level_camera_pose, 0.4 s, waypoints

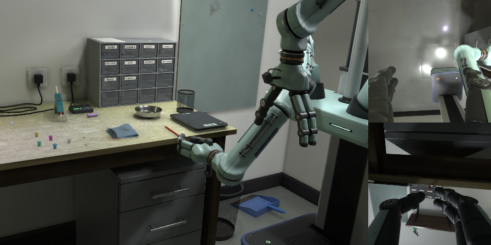R 50 519 1470, -47 0 88, -88 0 -47, 20, tips 0 -22 177, 15 20 178, -15 21 179. L 286 333 1087, 0 100 0, -54 0 84, 152, tips 0 92 177, 15 -91 178, -15 -91 178. Camera 532, 2 29 96, 100 -6 0
R512630617453500588412500453020t500500500i500500500m500500500 L572583522500600500446500584152t500500500i500500500m500500500

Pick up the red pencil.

R508630627453500588412500453021t500499500
